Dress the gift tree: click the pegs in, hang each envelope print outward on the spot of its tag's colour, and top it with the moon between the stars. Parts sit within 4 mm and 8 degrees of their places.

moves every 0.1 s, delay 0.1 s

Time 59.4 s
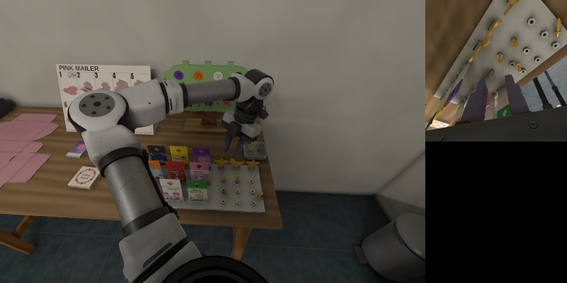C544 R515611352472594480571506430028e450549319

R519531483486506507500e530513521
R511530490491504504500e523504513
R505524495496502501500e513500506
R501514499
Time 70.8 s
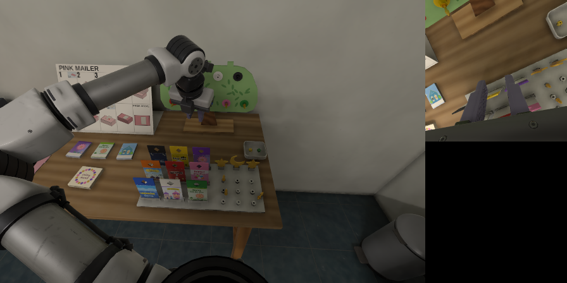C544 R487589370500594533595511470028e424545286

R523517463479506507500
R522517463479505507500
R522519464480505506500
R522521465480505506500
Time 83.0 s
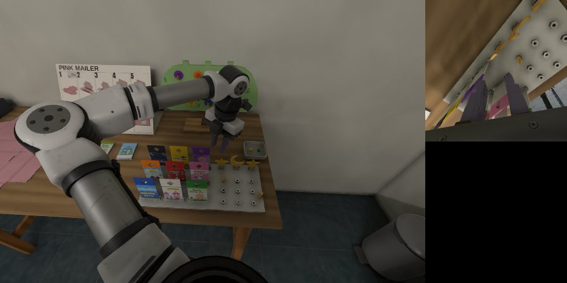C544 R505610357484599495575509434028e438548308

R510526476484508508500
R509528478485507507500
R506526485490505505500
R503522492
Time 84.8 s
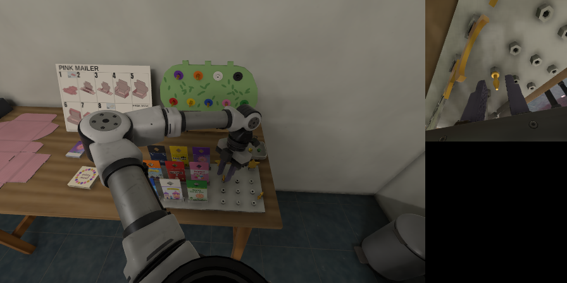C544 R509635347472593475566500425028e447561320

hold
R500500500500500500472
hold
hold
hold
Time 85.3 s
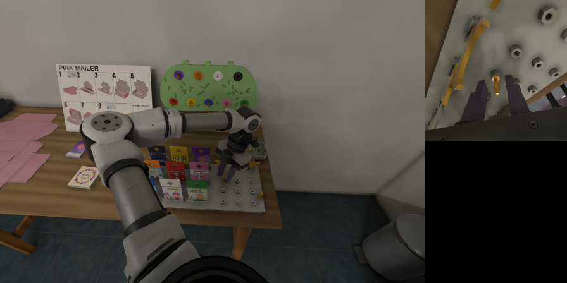C544 R509636347472593475566500425024e448562320

hold
hold
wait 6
R500491501
R501481502501500500500
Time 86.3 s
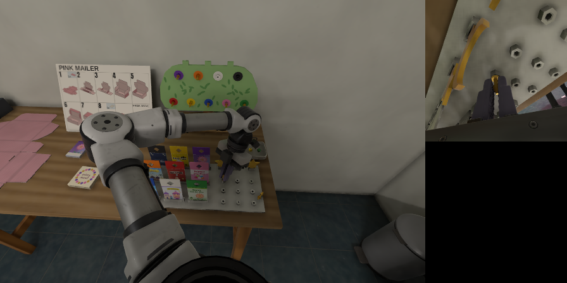C544 R509636347472593475566500425008e448562320

R502470506505498497500
R504466511510495495500
R504465516514493493500
R506469519517493492500
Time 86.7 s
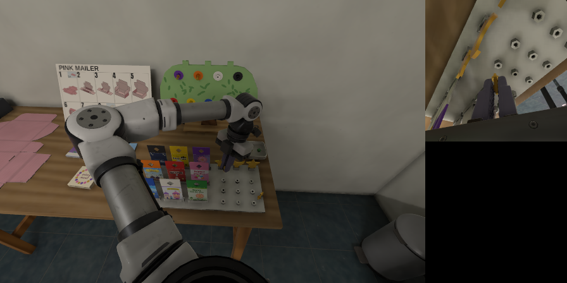C544 R511624350477596483570503428008e446556318

R506472521518493491500
R506473522518493491500
R506473523517492492500
R506474524517492492500
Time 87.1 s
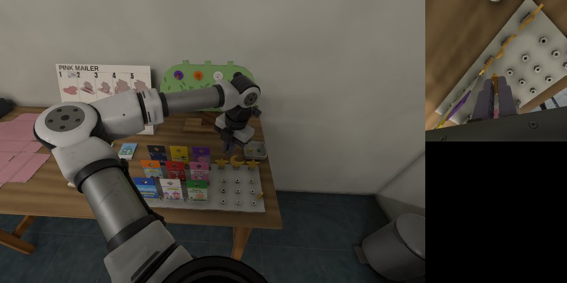C544 R513613359490599505577511437008e441551311

R507475524518493491500
R507476524518493491500
R507477525518493491500
R507477527518492492500
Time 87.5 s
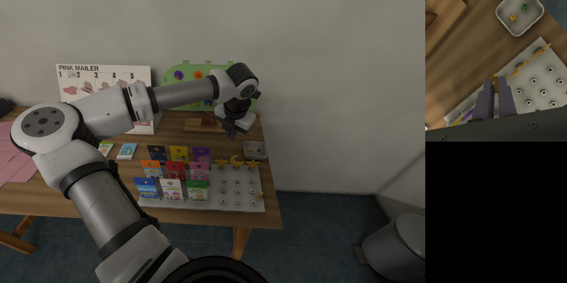C544 R516603368500596528585515449008e438549307

R507478527518492492500
R507478527518492491500
R506479528518493491500
R506480529518493491500
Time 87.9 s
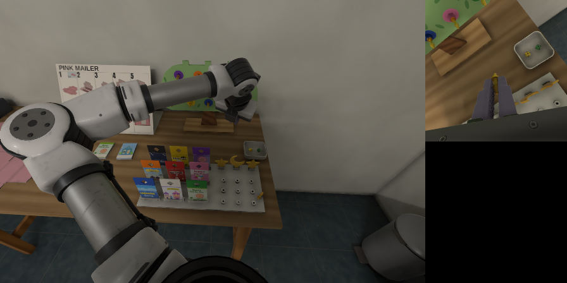C544 R519594379506586551591516462008e436548305

R506480529518493492500
R506481529518492492500
R506482530518492491500
R506484531518493491500
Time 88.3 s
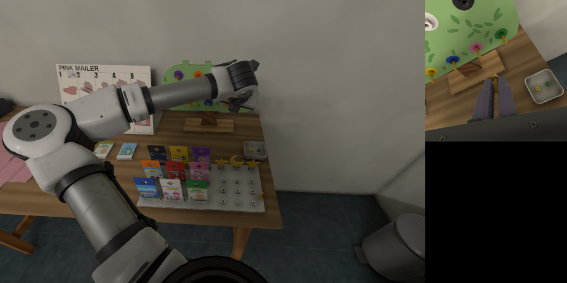C544 R521586391509570571596512475008e436548306

R506486532518493491500
R505487533518492492500
R505489534518492492500
R504491535517493492500
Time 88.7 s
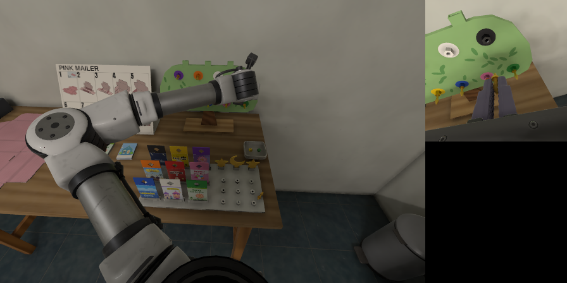C544 R524580404508550586599505488008e438553310

R503495532512496495500e510520515
R502498526506498498500
R501499515
hold
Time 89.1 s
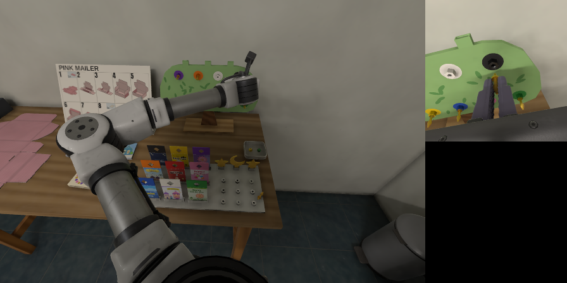C544 R525579416506537593600500493008e442560315

hold
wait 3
R501499502499500499500
R501499504499499499500
R501499506
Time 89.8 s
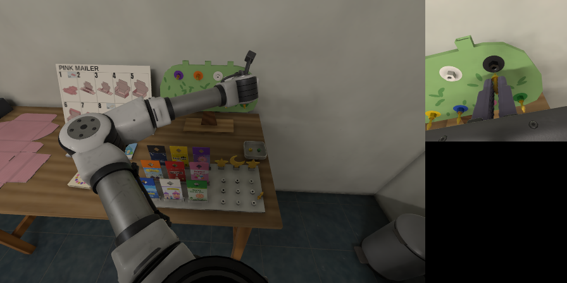C544 R525578416506537593600500493008e443560316

R500500506
R500500506
R500500506
R501500506
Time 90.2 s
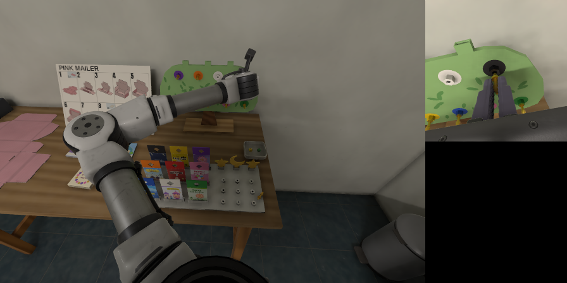C544 R525578419506538592600499494008e444560317

R501500507
R501500508
R501500508
R501500507
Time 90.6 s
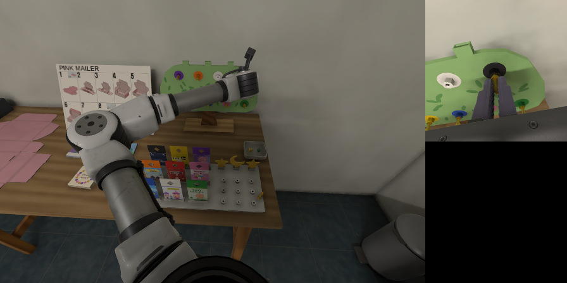C544 R525578420505538592600499494008e445560318

hold
hold
R500500501
R500500499
hold
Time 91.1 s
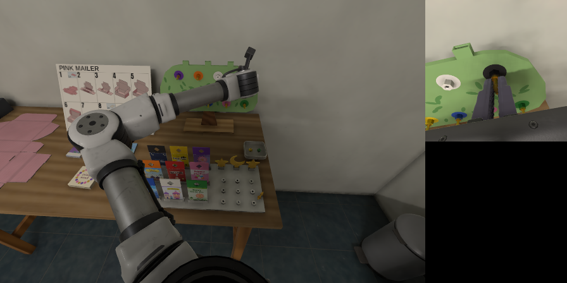C544 R525578421506538592600499494008e445560318

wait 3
R500500498
hold
R500500497
hold
hold
R500500500500500500500
hold
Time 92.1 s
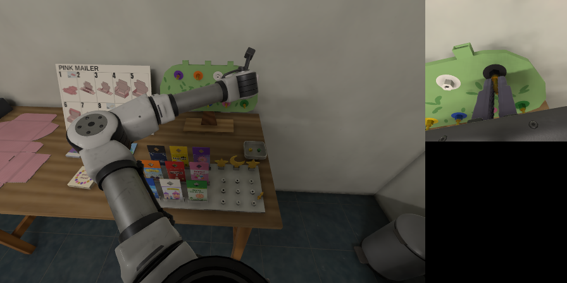C544 R525578421506537593600499494008e445560318

hold
hold
R500500499500500500520
hold
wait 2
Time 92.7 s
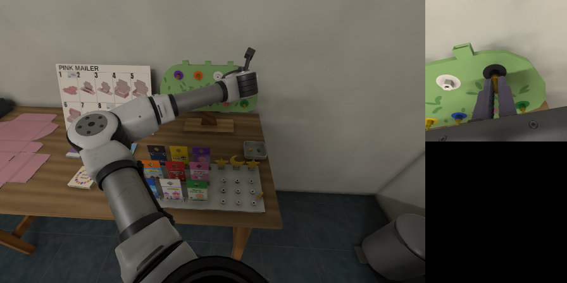C544 R525578421506537593600499494008e445560318

hold
hold
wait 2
R500500491499500500500
R499500480499500500486
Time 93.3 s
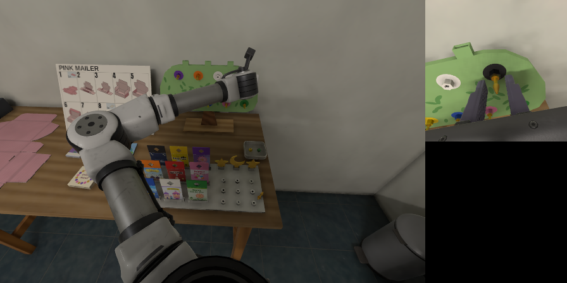C544 R525578421506537593600499494028e445560318

R500503468
R501507461
R505513454500498499500
R507517452499495498500
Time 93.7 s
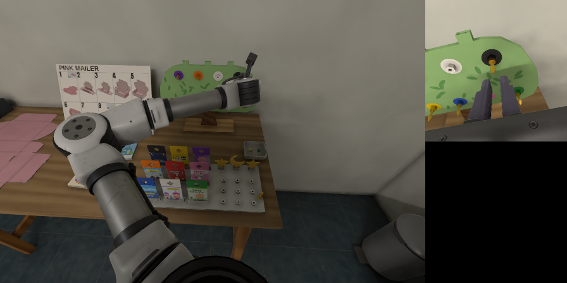C544 R525579410506538592600499494014e441559314

R507516459498489496500
R505513470497484494500e519507517
R505511478497481493500e525506522
R505511480496480493500e528496521
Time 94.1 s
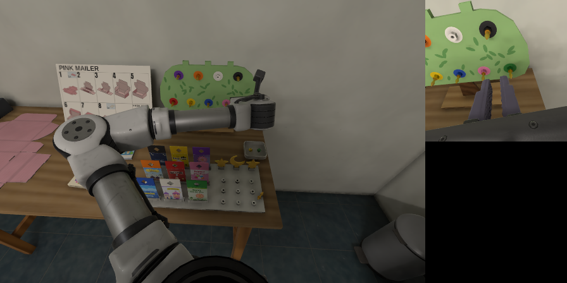C544 R527585393496540592600494507014e442560316

R505511480496480493500e532481518
R505510479496480493500e532472514
R505510480497480493500e533470512
R504510480497480493500e531479511
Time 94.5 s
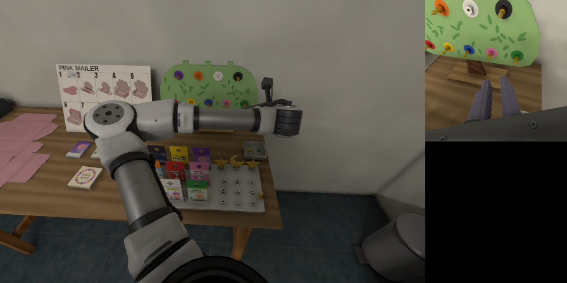C544 R529589385476545586593485533014e453555323

R505510480497480493500e529483510
R505511480496481492500e530485508
R505510481496481493500e528485507
R504511481496480493500e526488506
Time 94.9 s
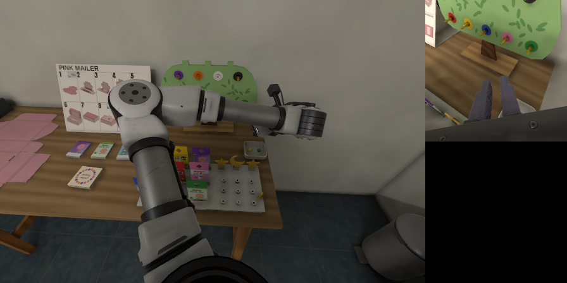C544 R531593377459552575579478558014e466547327

R504511481497480493500e526487504
R505512480497481493500e524486502
R505511480497481492500e521488501
R505511481497481492500e519491501
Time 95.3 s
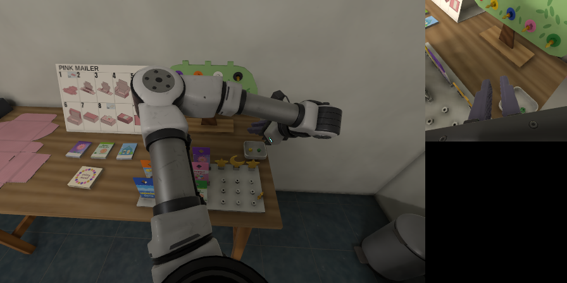C544 R532598370446559560558475577014e476542328

R505512481496480492500e515499503
R505512481496481493500e514499503
R504512482496481493500e512498502
R504511482497481493500e509500502
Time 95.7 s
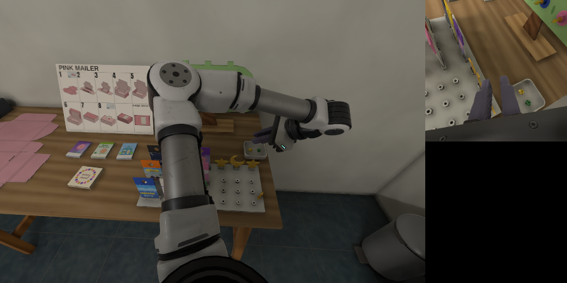C544 R534602362439568541532473591014e482540329

R505512481497480492500
R505513481497481492500
R505513482497481493500e503501501
R504513482496481493500e502496499
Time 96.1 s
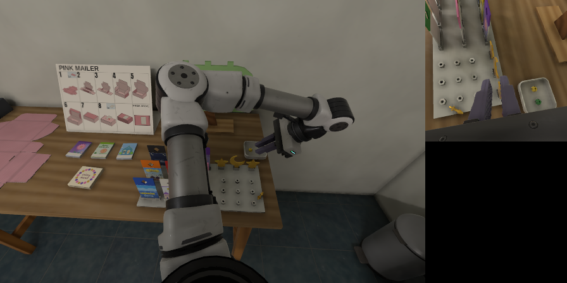C544 R536607354438576522504475597014e485542330

R504512482497481493500
R504513483497480492500
R504514483497480492500
R504514483496481492500
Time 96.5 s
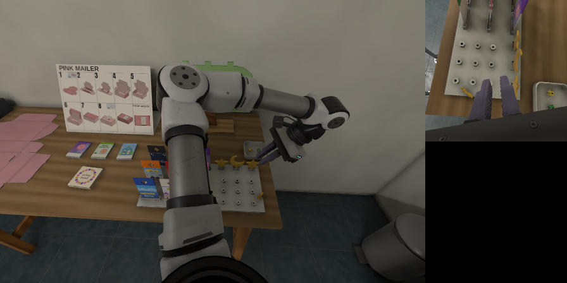C544 R538612347443582503476480595014e485543331

R505515483496481493500
R504515484497481493500
R504516484497481493500
R504516484497481492500
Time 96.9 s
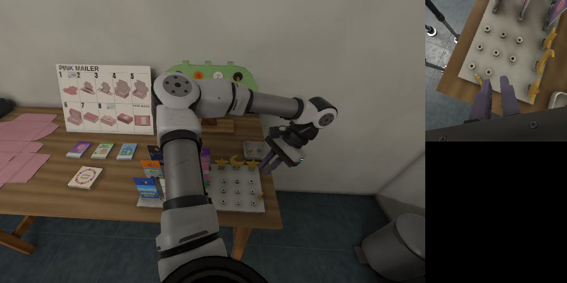C544 R540618341453587485450488586014e480548332

R504518485497481492500
R504520487497482493500
R503522490498487495500
R501521494499493497500
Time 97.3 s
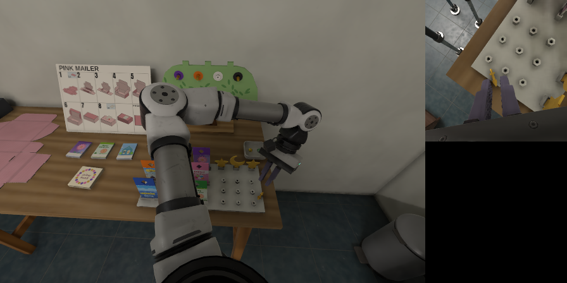C544 R541625335468590471429497570014e474553331

R500514497
hold
hold
hold
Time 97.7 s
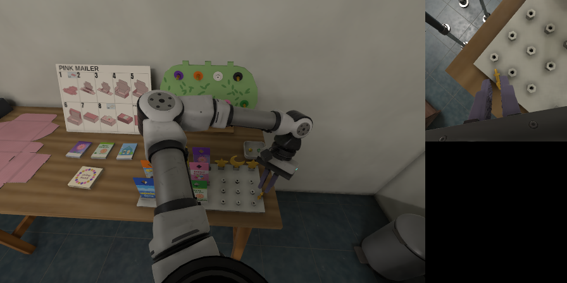C544 R541631333472591468425500566014e472556332

R500506500
R500512499499499500500
R499516499
R499516500500500500500
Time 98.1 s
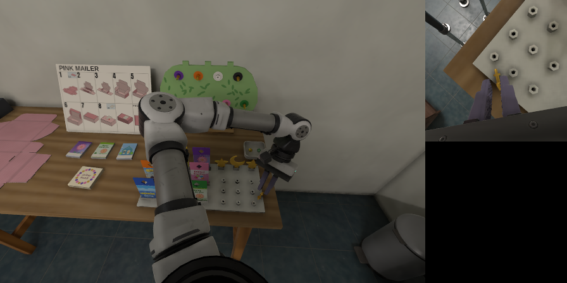C544 R541634333472590467424500565014e472558332

R500515500
R500513500
R500508500
hold
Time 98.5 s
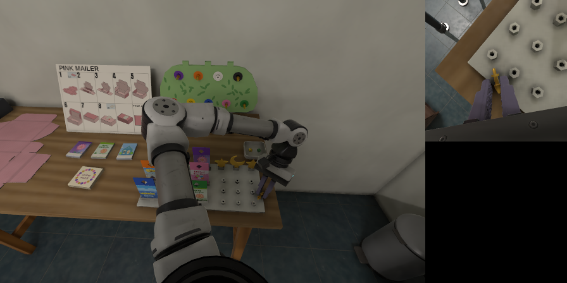C544 R541640333472590468424500566014e472561333

hold
R500500500500500500486
hold
hold
hold
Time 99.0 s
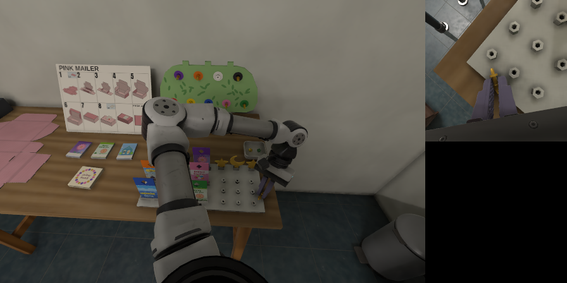C544 R541640333472591468424500566008e472561333

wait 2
R500492500
R499482501500501500500
R497472507500506500500
R493469513500512500500
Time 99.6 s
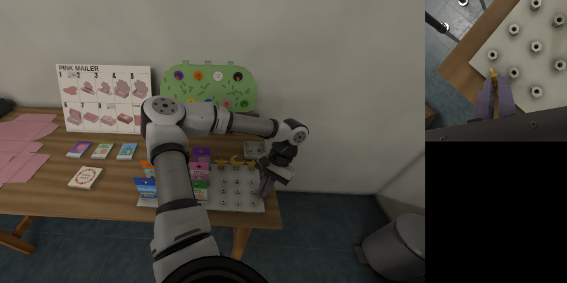C544 R541637333472591468425500566008e472559332

R491471516499517499500
R490476517499519499500
R490479517500520500500
R490480518500521500500
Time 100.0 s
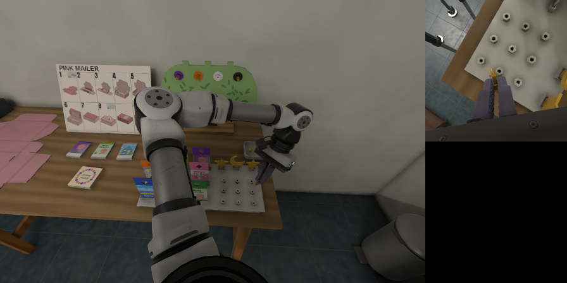C544 R538626339467591474440502580008e471554331

R490481519500521500500
R490483519500521499500
R489483519500520499500
R489483519500520499500
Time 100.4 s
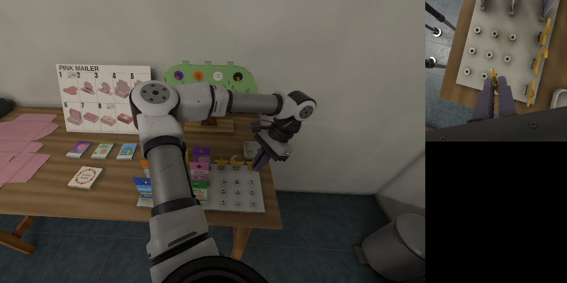C544 R534618346462591484465502594008e471550330

R489483520500521500500
R489483521500521500500
R489484521500520500500
R489484521500520499500
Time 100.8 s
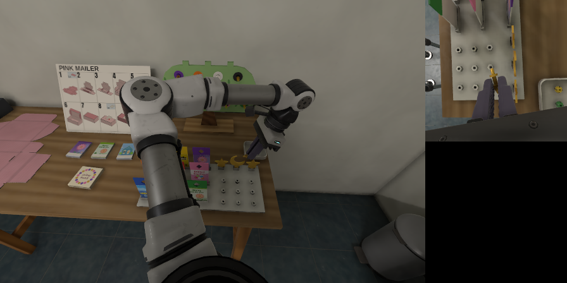C544 R530611354459591495493502600008e468547328

R489484521500521499500
R489485521500521499500
R490485521500521500500
R489485521500520500500
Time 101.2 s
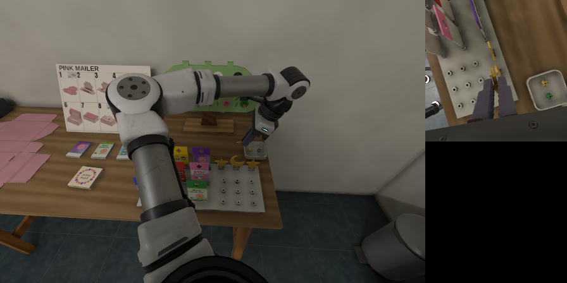C544 R525605362461592506521503598008e464545325

R489485522500520499500
R489485522500520499500
R489486522500521499500
R490486522500521499500
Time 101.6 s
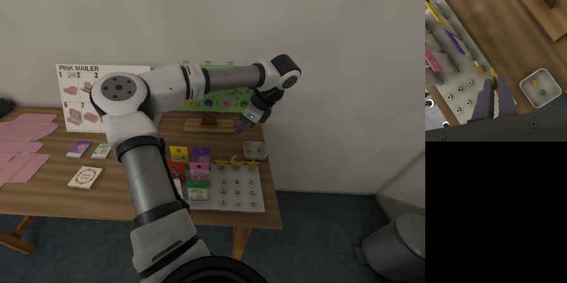C544 R521599371465592516548503588008e460543322

R489486522500521499500
R489486522500521500500
R489487522500521500500
R490487523500520499500
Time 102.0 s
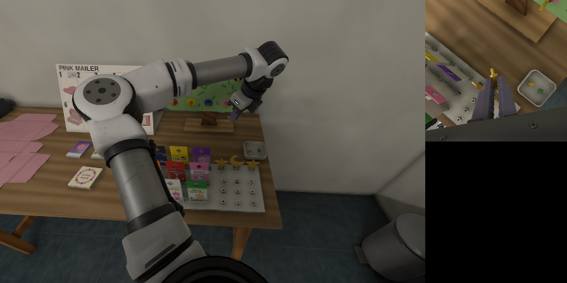C544 R517593380472593525571503570008e455543319

R490487523500520499500
R489487523500520499500
R490487523500521499500
R490487524500521499500
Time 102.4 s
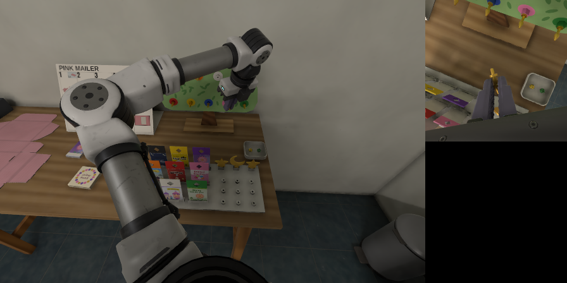C544 R513588389481593531588502548008e451544317

R490488524500521500500
R491489524500521499500
R491489524500520499500
R491489526500520499500
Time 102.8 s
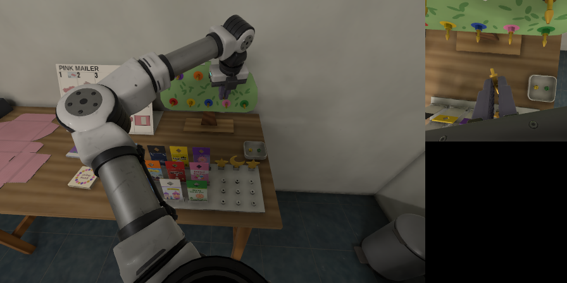C544 R509583398491593535598501520008e449546317

R492490528501520500500
R493491530501519499500
R495494528500513500500
R498496524500506500500
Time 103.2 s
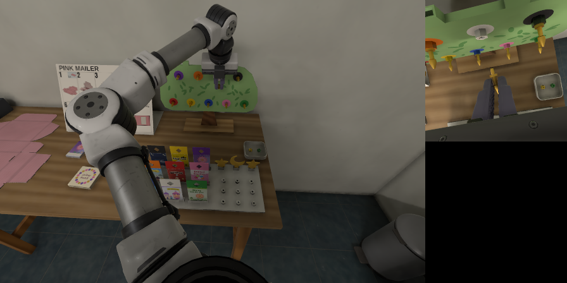C544 R506579409502593536600500493008e451549319

R500499514
R500500506
hold
hold
